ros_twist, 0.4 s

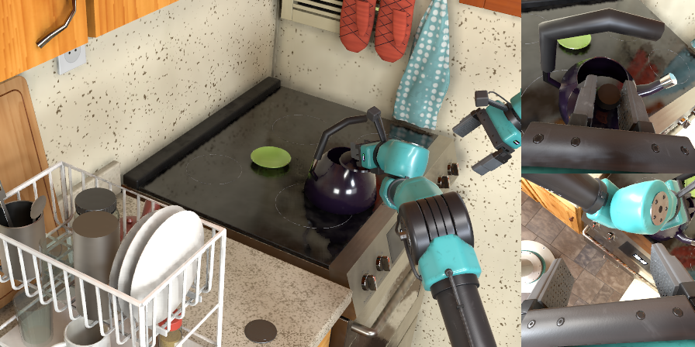R 518 -273 322, 50 41 -76, 84 -43 32, 94. L 808 -286 176, 89 -27 -37, -29 -96 0, 28. Camera -159 981 1092, 61 -58 -54, -66 -75 6

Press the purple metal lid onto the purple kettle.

right_twist: {linear: {x: 0.000, y: 0.000, z: 0.000}, angular: {x: 0.00, y: 0.00, z: 0.00}}
right_gripper: {position: 0.094}
left_twist: {linear: {x: 0.027, y: -0.008, z: -0.004}, angular: {x: 0.00, y: 0.00, z: 0.00}}
left_gripper: {position: 0.000}
